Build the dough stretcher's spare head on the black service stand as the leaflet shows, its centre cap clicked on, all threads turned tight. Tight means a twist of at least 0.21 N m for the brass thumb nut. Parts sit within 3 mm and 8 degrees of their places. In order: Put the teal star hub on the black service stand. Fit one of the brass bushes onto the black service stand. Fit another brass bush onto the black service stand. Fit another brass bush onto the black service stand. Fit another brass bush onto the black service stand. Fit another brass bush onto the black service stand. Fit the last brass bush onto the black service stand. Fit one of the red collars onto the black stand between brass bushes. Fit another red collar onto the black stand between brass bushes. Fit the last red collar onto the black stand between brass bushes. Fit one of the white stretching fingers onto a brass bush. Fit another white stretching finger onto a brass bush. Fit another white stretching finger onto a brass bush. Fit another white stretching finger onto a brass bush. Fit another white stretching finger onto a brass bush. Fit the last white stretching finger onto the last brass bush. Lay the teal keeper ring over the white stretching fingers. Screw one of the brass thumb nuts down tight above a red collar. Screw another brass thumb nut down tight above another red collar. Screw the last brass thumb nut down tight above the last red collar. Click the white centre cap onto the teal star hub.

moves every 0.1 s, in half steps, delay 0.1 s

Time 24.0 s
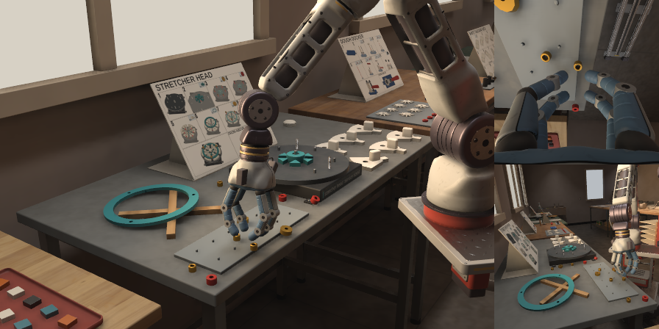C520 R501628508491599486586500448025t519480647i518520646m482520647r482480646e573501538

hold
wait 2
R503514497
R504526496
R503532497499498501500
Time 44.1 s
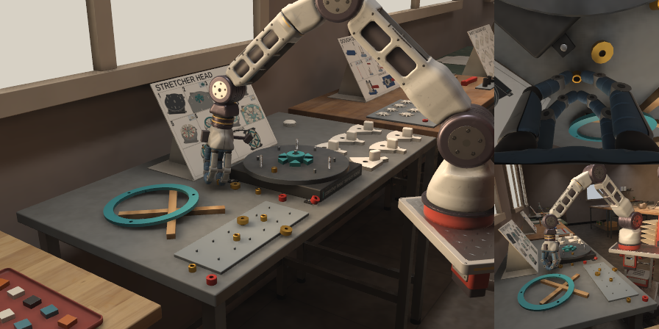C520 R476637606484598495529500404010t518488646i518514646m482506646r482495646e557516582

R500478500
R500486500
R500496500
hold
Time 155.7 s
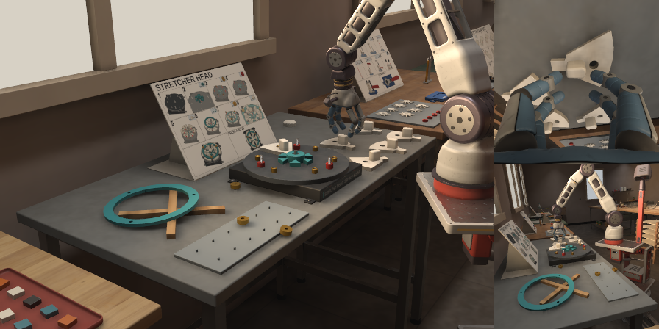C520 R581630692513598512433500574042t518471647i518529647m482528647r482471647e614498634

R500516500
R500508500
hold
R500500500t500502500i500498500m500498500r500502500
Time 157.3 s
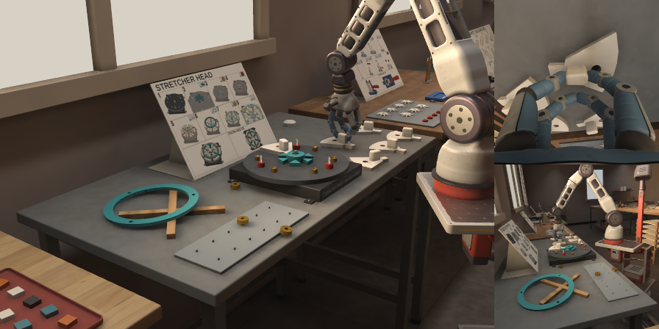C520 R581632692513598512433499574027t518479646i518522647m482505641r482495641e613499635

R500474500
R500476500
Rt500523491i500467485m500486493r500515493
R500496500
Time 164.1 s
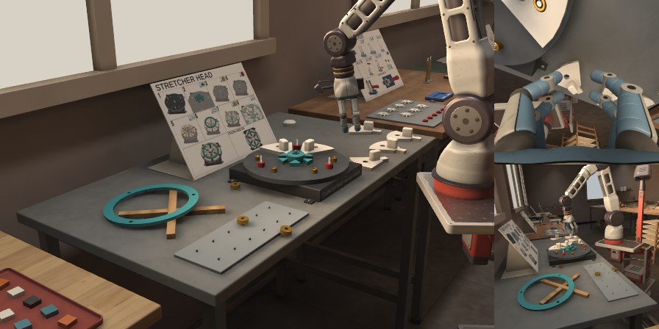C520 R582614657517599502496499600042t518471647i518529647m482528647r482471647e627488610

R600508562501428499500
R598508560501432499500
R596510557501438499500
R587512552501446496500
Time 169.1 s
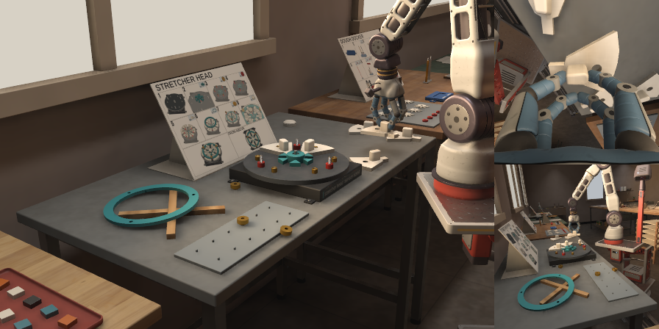C520 R608617670516598508455500589027t518480647i518523647m482507642r482495642e635487609

R436496440499570501500
R438498443499570501500i501473490r500509495
R440498447499570501500i501474490
R441498449500572500500i501474490
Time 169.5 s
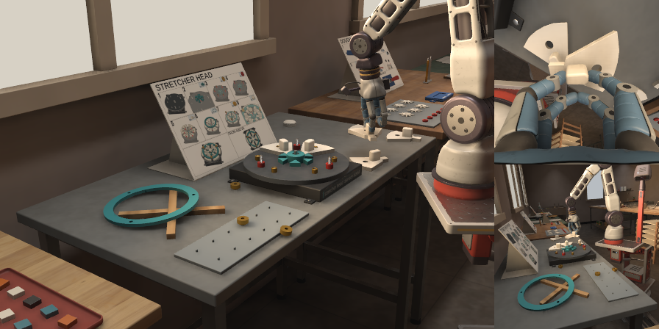C520 R594616657518598500507499600027t518480647i518523647m482507642r482495642e631487609

R444498449500572500500i501473489
R444496449500570503500i501473490
R443496447500570503500
R443498447499570501500i501474490
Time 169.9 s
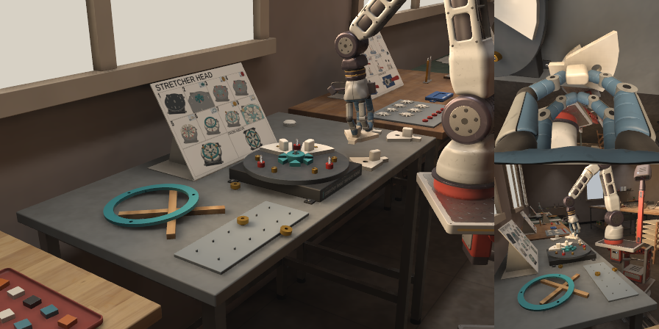C520 R582615645515599492557498582027t518480647i518523647m482507642r482495642e627488608

R441498449499570501500i501474490r500509496
R440496444499570501500t500517494i501474490
R437496441500570500500i501474490m500491496
R436496440500568500500i501474490
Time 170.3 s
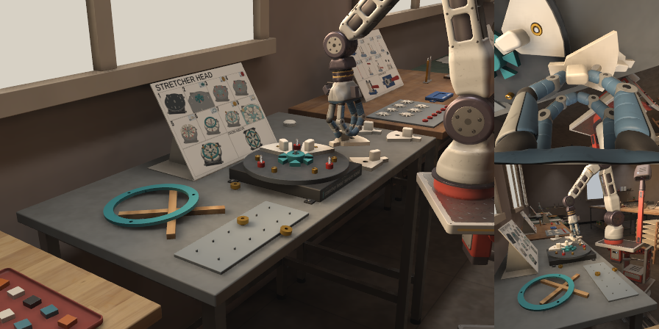C520 R569614632509599486591497542027t518480647i518523647m482507642r482495642e624488606

R433498440499566501500i501474490
R440500444499554501500i501475490r500508496
R450504454497542500500t500516494i502475491m500492496
R465508467499526501500i502475491
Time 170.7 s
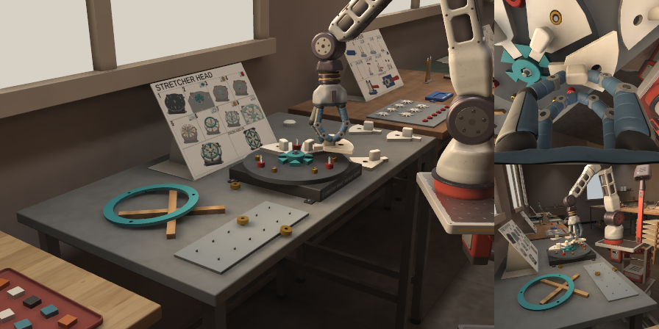C520 R555614619503599484600497499027t518480647i518523647m482507642r482495642e619489604

R479512481500514500500i502476491
R492510491i502476491r500507497
Ri502476491
Ri502476491
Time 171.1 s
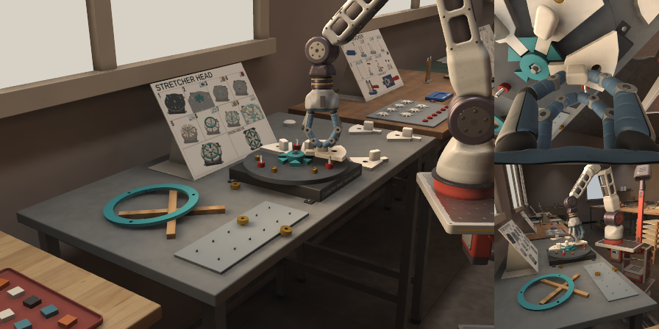C520 R551616616501599483599497489027t518480647i518523647m482507642r482495642e617490604

R500498500i502476491
Ri502476491
R500502500500502500500i502476491m500493496
R501504499499502499500i502476491
R501506499i502476491m500493497
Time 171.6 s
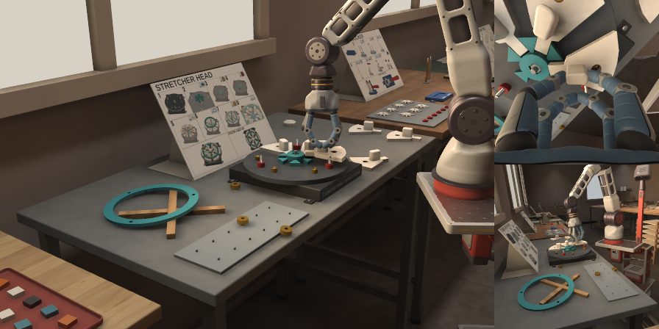C520 R551617616501598483599497489027t518480647i518523647m482507642r482495642e617490604

R500508500i502476491
R501510501i502475491m500492497r500508496
R501510501i502476491
R500510500i502476491
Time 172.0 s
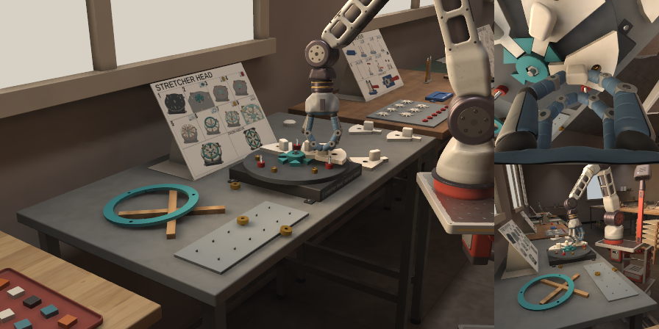C520 R552619616501598483599496489027t518480647i518523647m482507643r482495642e615490605

R500510500i502476491r500507496
R500508500i502476491m500493496
R500508500t500515494i502476491r500507497
R500506500i502476491
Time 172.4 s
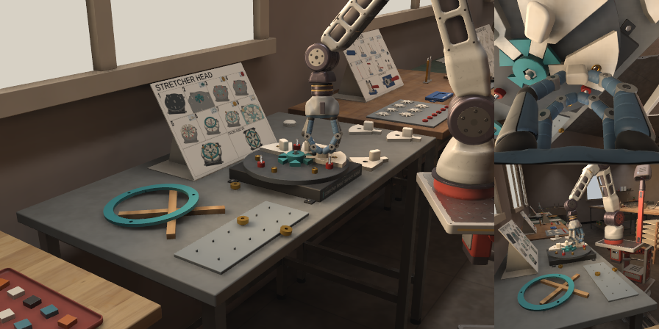C520 R552621616501598483599496489027t518480647i518523647m482507642r482495642e613491605

Rt500516494i502476491m500492497
R500500500t500517494i502474490m500491496r500509496
Ri502474490
Ri502474490
Ri502474490
Ri503474490
Ri503474490
Rt500510497i502484495m500495498r500505498
Rt500502500i500497500m500499500r500501500
Rt500499500i500501500m500501500r500499500
hold
Rt500499499i500500499m500501499r500499499
Ri500501500m500501500r500499500
Rt500496500i500504500m500504500r500496500
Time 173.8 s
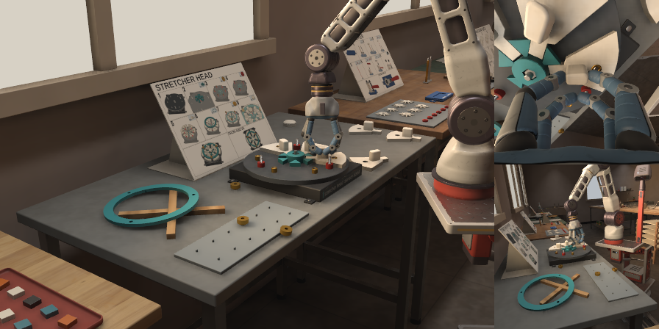C520 R552621616502598483599496489032t518477647i518525647m482509643r482493642e613491605

Rt500493500i500507499m500513502r500486502
Rt500495500i500505499m500515503r500483503
Rt500498500i500501500m500513503r500485503
Rt500501500i500498500r500491502
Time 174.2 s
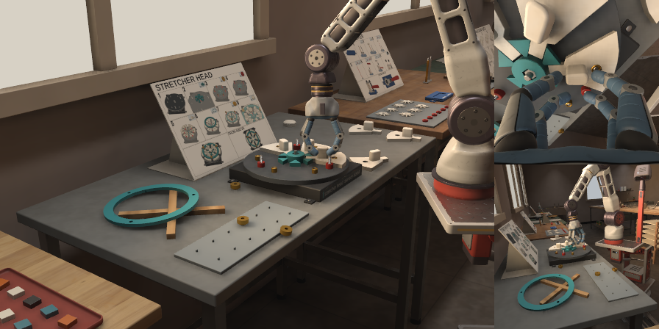C520 R552621616502598483599496489043t518471647i518530646m482521645r482480645e613491605

Ri500497500m500504501
R500494500r500498501
R501476501
R513462513
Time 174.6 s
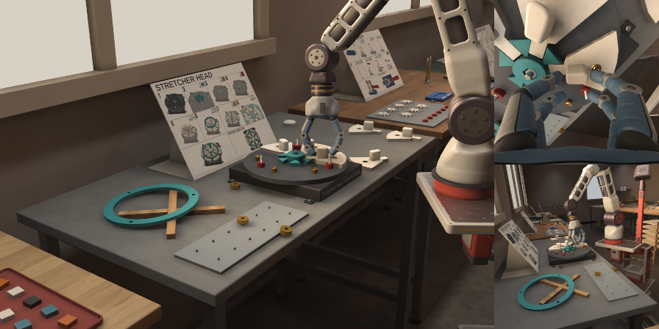C520 R552619616502598483599496489040t518472647i518528646m482527646r482473647e615490605

R536460537500504500500m500501500
R557470559500506500500t500499500i500501500m500502500r500498500
R573484574500508500500m500502500
R580498581501508501500
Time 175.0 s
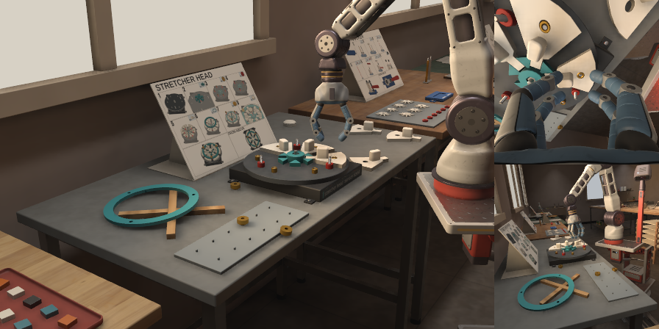C520 R563612628500598482599497485041t518472647i518528646m482528646r482472647e626488605

R584504583501510501500
R584508583501512499500
R584508586501512499500
R584508586501512499500
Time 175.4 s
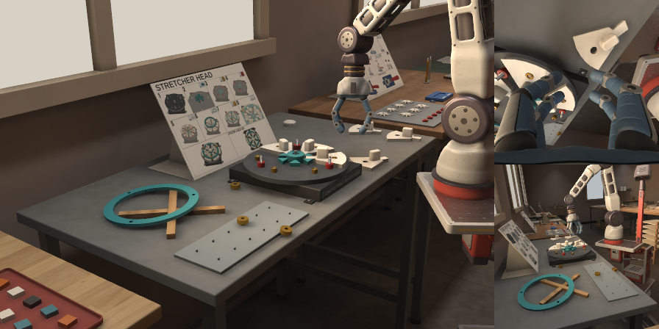C520 R581613646497598482597498476042t518471647i518529646m482529646r482471647e632487608

R584508586503512500500
R583508584503512500500
R583508584501514499500
R583508587501514499500
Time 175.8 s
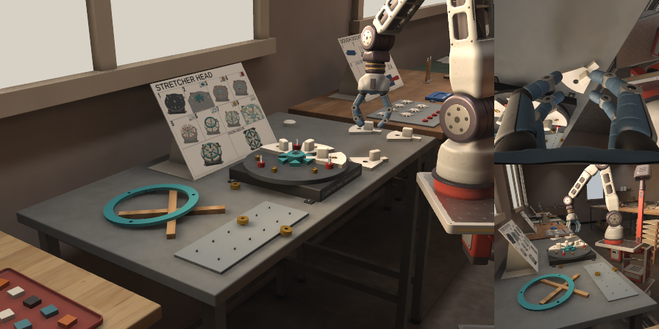C520 R598615665495598483594499467042t518471647i518529646m482529646r482471647e634488615

R583508587501512499500
R584508586501512499500
R584508586503512500500
R581508583503510500500
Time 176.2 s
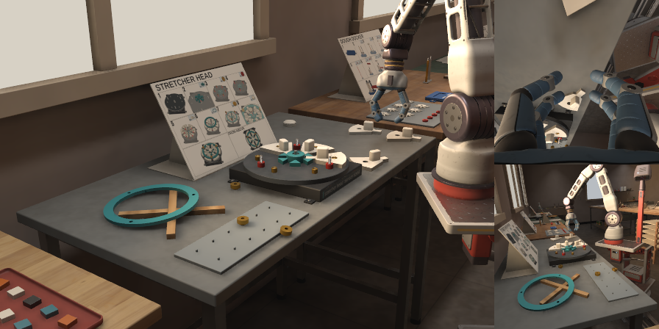C520 R616616684492598484591500458042t518471647i518529646m482529646r482471647e638490626

R574508578501508499500
R566510570501508499500
R555512556501506499500
R541514541501504499500
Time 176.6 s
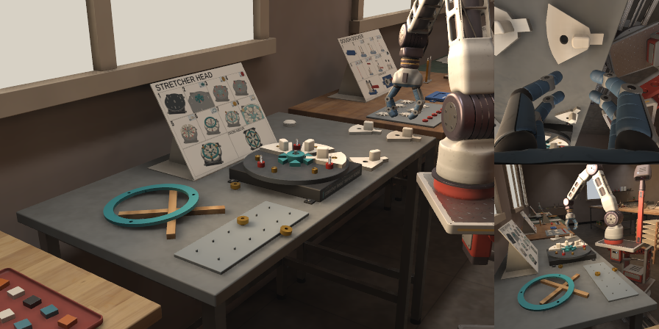C520 R631618699491598484588500453042t518471647i518529646m482529646r482471647e642494637

R524518524
R511518511
R504510504
hold
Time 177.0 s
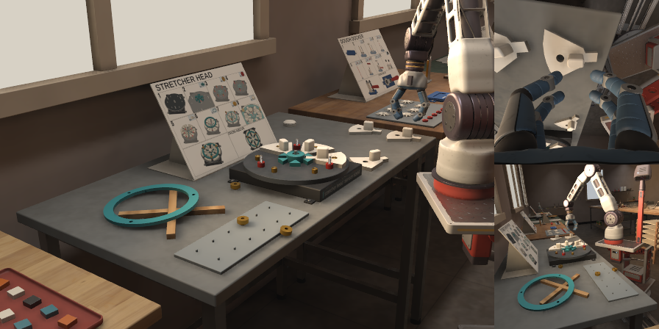C520 R634622703491598485588500452042t518471647i518529646m482529646r482471647e643496641

hold
R499512501
R497526503
R499536501
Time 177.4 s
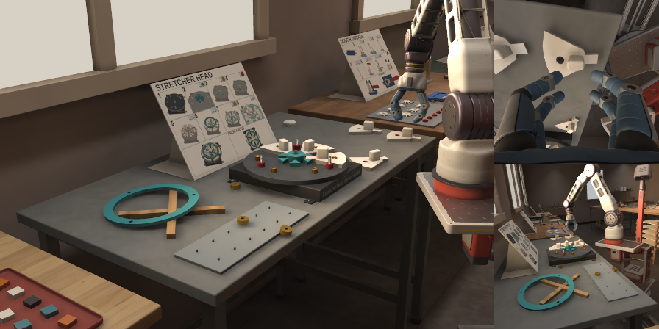C520 R634624703491598485588500452042t518471647i518529646m482529646r482471647e643497643

R500536500
R500534500
R499528501501500499500
R500522500
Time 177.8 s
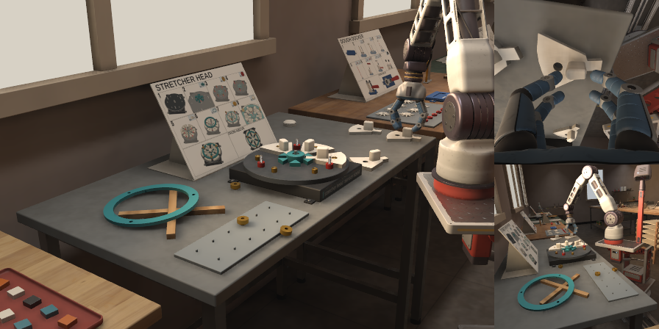C520 R634632703492599485588500452042t518471647i518529646m482529646r482471647e642500648

R500516500
hold
hold
Rt500502500i500499500m500499500r500502500
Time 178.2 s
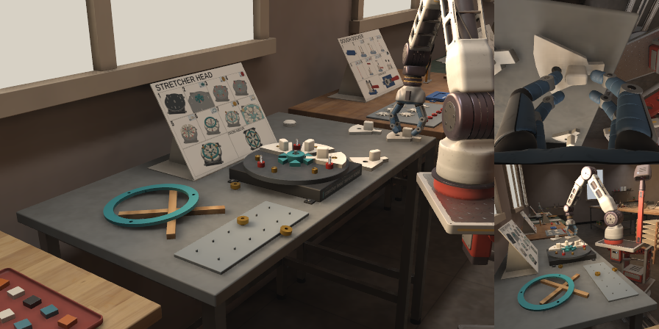C520 R634634703492599485588500452042t518471647i518529646m482529646r482471647e642501649

Rt500506500i500495500m500495500r500505500
Rt500509500i500492500m500492500r500509500
Ri500489500m500489500r500511500
Rt500500499i500495500m500495500r500505500
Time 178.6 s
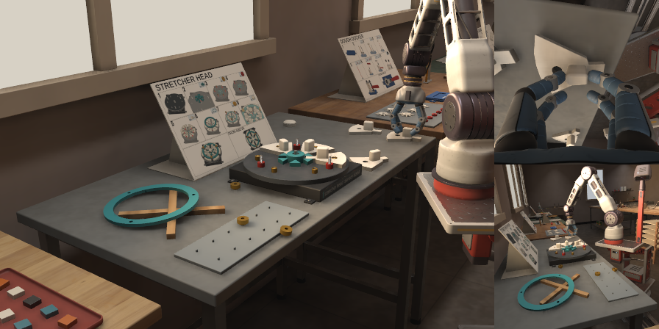C520 R634634703492599485588500452030t518478647i518524647m482521647r482479647e642501649

Ri500501500m500495500r500505500
Rt500508498i500492497m500494498r500506498
Rt500518495i500479492m500482493r500518492
Rt500524491i500468486m500474487r500527486
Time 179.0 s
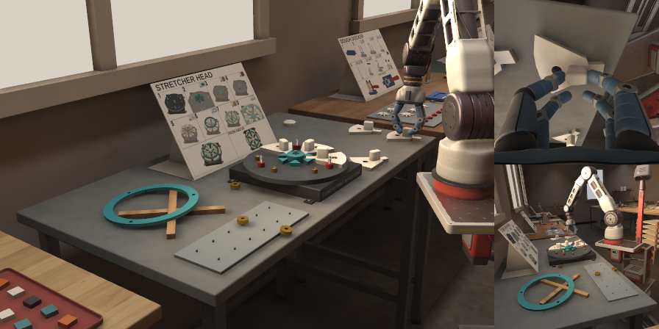C520 R634634703492599485588500452029t518478646i518523647m482515645r482486646e642501649

Rt500524489i500466483m500477487r500523487
Rt500524490i500465484m500483491r500517491
R500496500t500523491i500466485m500484492r500516492
R500490500i500467485m500485492r500515492
R500482500t500522491i500467486r500514493
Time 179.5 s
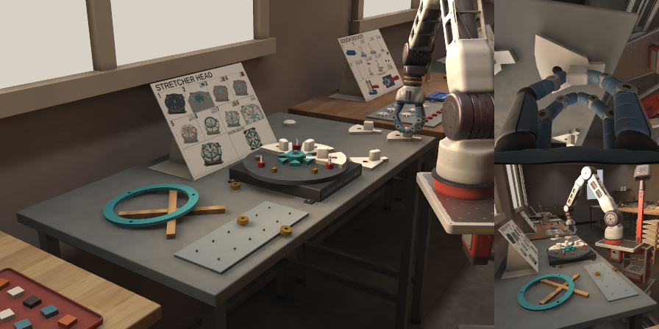C520 R634633703492599485588500452027t518480647i518523647m482506642r482495641e642500649

R500476500t500521491i500469487m500486493r500513493
R500474500t500520492i500470488m500488494r500512494
R500478500i500471488r500511494
R500486500t500519493m500489495r500511495
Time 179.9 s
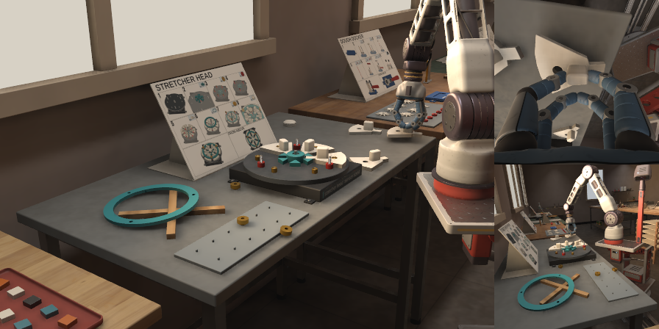C520 R634628703492599485588500452027t518480647i518523647m482506642r482495641e643498645

Ri500472489r500510495
Rt500518493m500490495
hold
R500496500t500517493i500474490m500491496r500508496
R500482500500498500500
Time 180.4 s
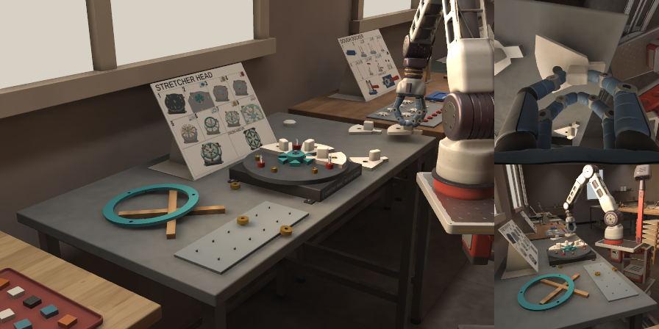C520 R634627703492599485588500452027t518480647i518523647m482506642r482495642e643498645

R499462499500496500500i500475490m500492496
R487440490500490500500
R473426476500484500500
R448436453500478500500
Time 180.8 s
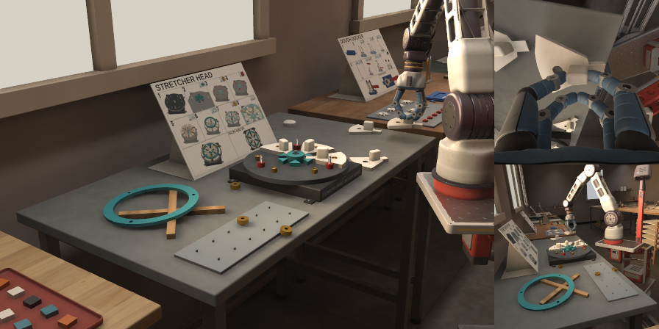C520 R632617702493599485590500457027t518480647i518523647m482506642r482495642e642494636

R427458434500476500500
R416478426499472501500
R413490423499470501500
R410496423499470501500
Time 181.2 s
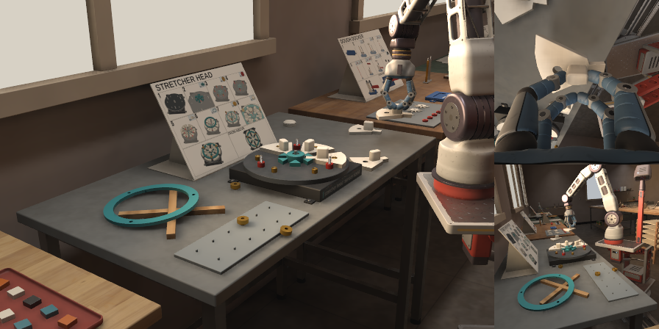C520 R616609687496599484597500475027t518480647i518523647m482506642r482495642e637489622

R412496421500468503500
R413496423500466503500
R413496423499466501500
R410498423499466501500
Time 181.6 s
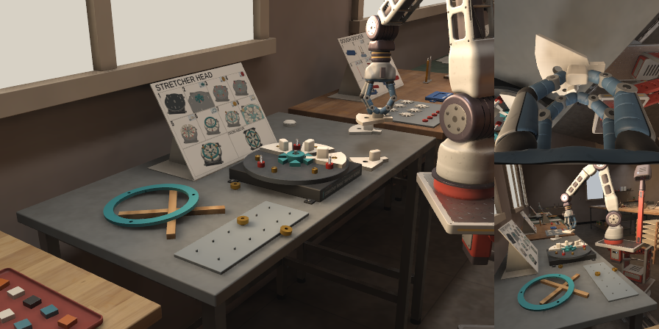C520 R598608670500599484600500500027t518480647i518523647m482506642r482495642e634488613

R410498423499466501500
R412498421499464501500
R412496421500464503500
R410496423499464504500
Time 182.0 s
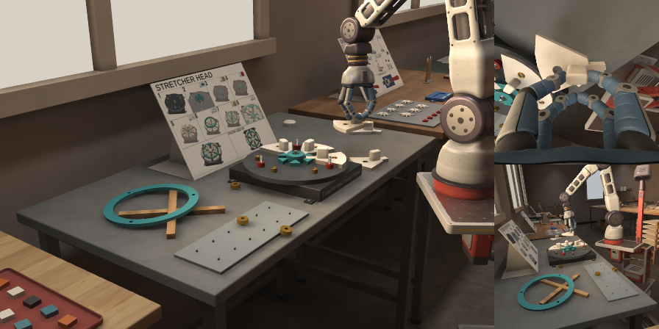C520 R579608652505599484596500527027t518480647i518523647m482506642r482495642e629488609

R410496423497466503500
R410496423499466501500
R410496423499466501500
R410498423499468501500
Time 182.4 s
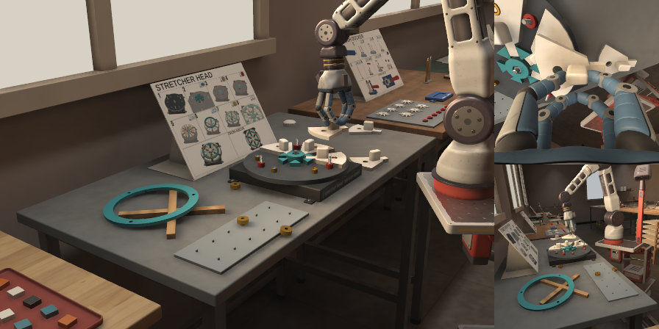C520 R560607635508599486586500551027t518480647i518523647m482506642r482495642e621489607

R410498423497470503500
R410498423497470503500
R412498424499472501500
R419506429499476501500
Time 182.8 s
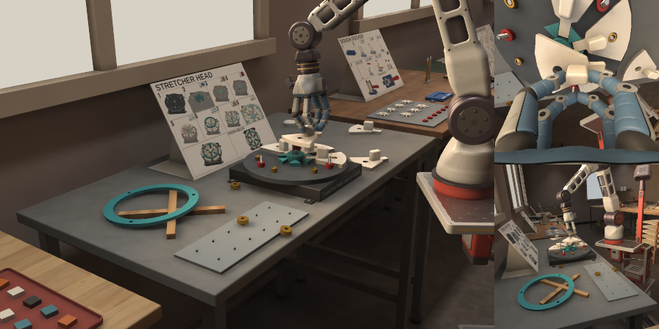C520 R541606617511599487572501570027t518480647i518523647m482506642r482495642e609492604

R428516439499482501500
R448530456499486501500
R466538471499488501500
R482536487
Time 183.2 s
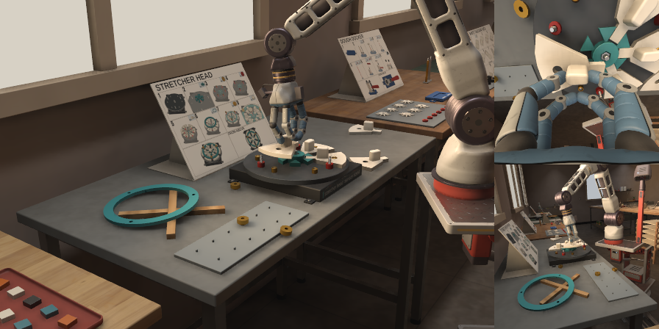C520 R528611605513599489561501579027t518480647i518523647m482506642r482495642e598497601

R494528497499498501500
R501514501
R500506500
hold
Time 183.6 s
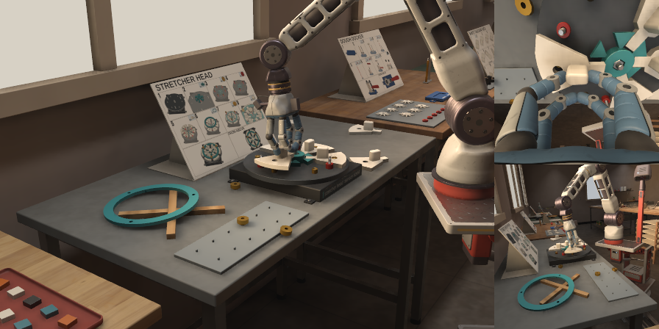C520 R526616604512599488560502580027t518480647i518523647m482506642r482495642e595498602

hold
hold
R499502501501498501500
R499506501
R499510501
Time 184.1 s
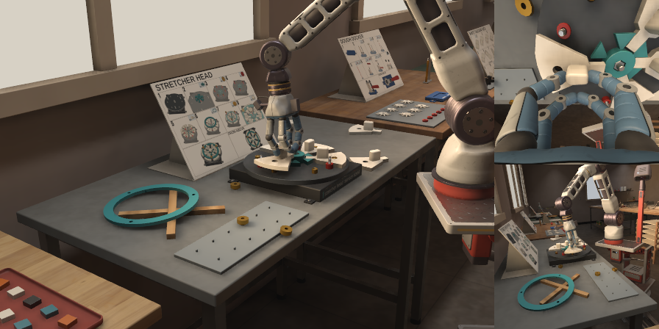C520 R526617604512599489559502581027t518480647i518523647m482506642r482495642e595498602

R499510501
R500510500
R500508500
R500508500
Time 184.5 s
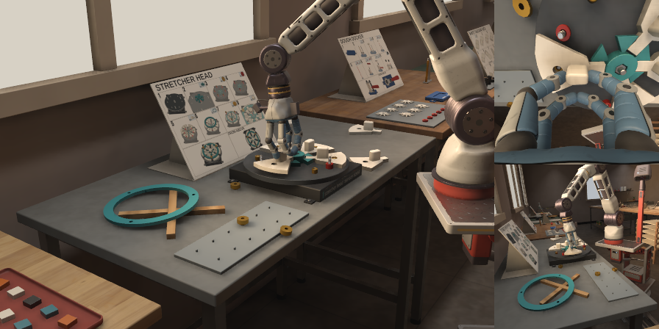C520 R526619604512599489559502581027t518480647i518523647m482506642r482495642e594499602

R500510500
R500510500
R500508500
R500504500
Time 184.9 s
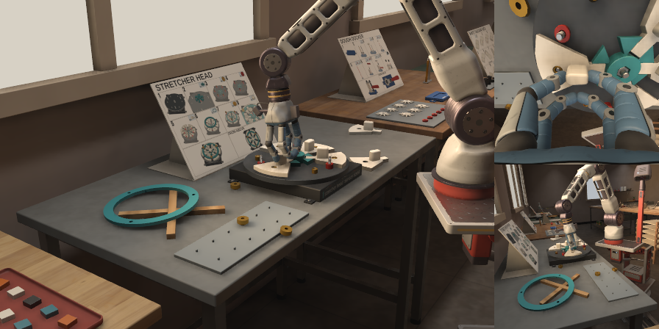C520 R526621604512599489559502581027t518480647i518523647m482506642r482495642e592500602

R500502500
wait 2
Rt500509497i500487496m500495498r500504498
Rt500501500i500499500m500499500r500501500
Rt500499500i500501500m500501500r500499500
hold
Rt500499500m500501500r500499500
Ri500501500m500501500
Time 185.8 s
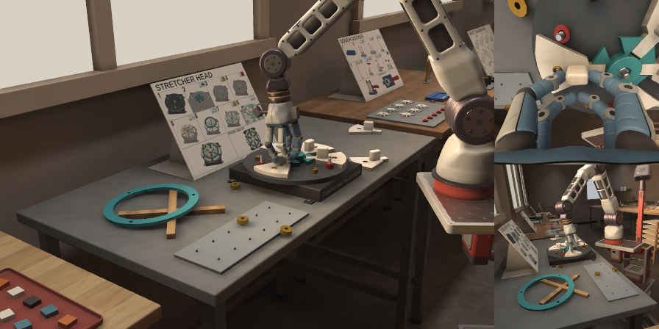C520 R526621604512599489559502581032t518477647i518525647m482508643r482493642e592500602

Rt500495500i500504500m500505501r500495501
Rt500492499i500508499m500514502r500485502
Rt500495500i500505500m500515503r500484504
Rt500499500i500501500m500513503r500487503
Rt500502500i500498500r500492502
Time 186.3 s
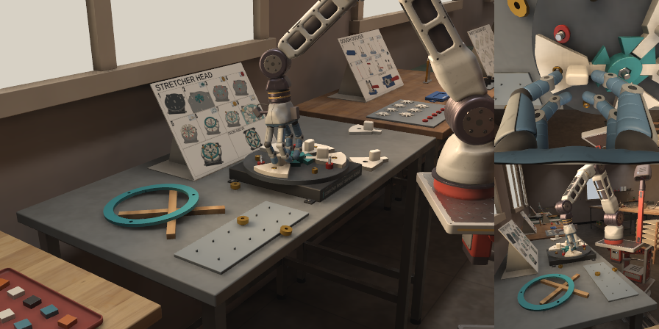C520 R526622604512599489559502581045t518471647i518531647m482521645r482479645e592500602

Ri500497500
R500492500m500502500
R501474501
R511462517500496500500i500499500r500499500
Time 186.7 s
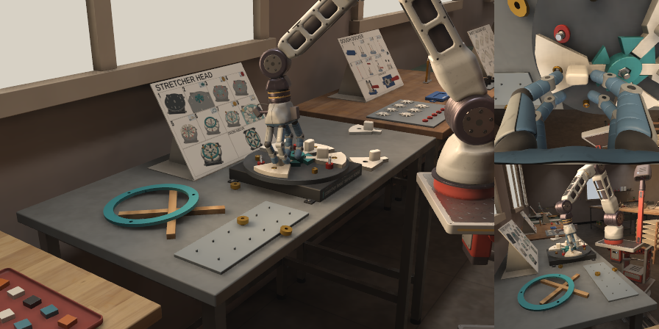C520 R526620604512599489559502581040t518472647i518528647m482527647r482474646e594499602

R531458543500490500500
R547466568501484499500t500499500i500501500m500502500r500498500
R559482585501476499500r500498500
R561496594501470499500
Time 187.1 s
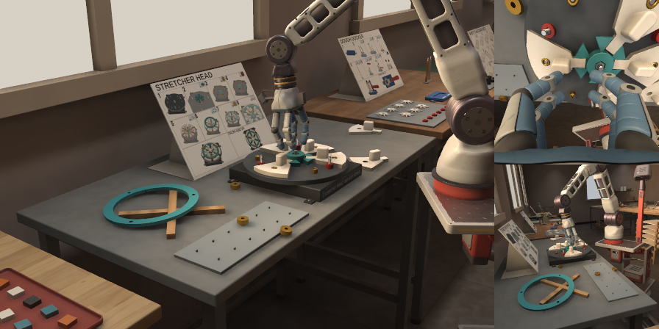C520 R533612616513599490551502586040t518472647i518528647m482528647r482472647e602495606

R564500597501466499500t500499500
R564500597501464499500
R566502595501462499500
R566502595501458499500
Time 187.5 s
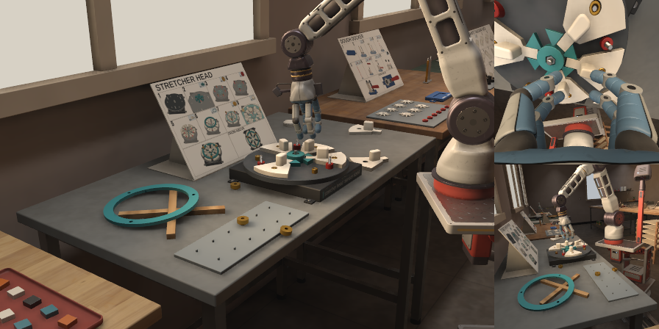C520 R547612637515599494527502596042t518471647i518529647m482529647r482471647e609493612

R564502597503456500500
R563502595503456500500
R564502594503456497500
R564502597503454497500
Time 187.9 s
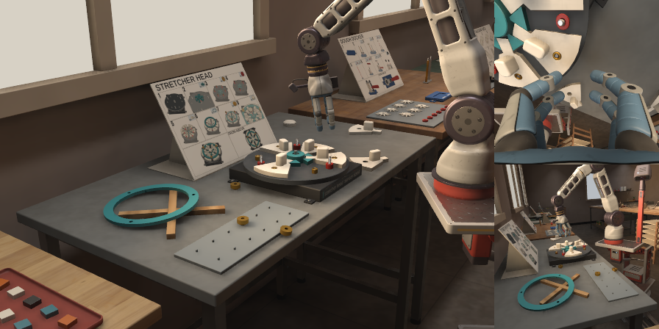C520 R559612656516599498499502600042t518471647i518529647m482529647r482471647e613493616

R564502597503454500500
R564502597503454500500
R564500597504454499500
R564502597504456499500
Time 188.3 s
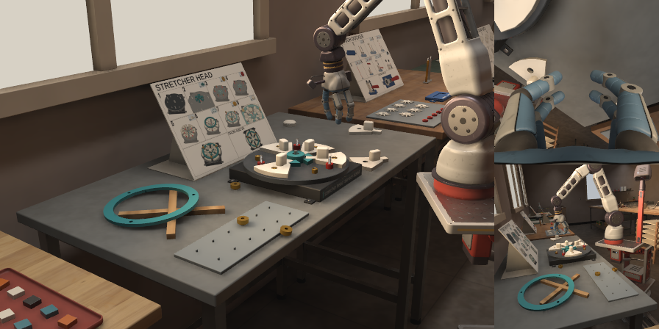C520 R575613680516599505461501592042t518471647i518529647m482529647r482471647e619493623

R566502595501458499500
R564502597501458499500
R564500597503458500500
R564500597503460500500
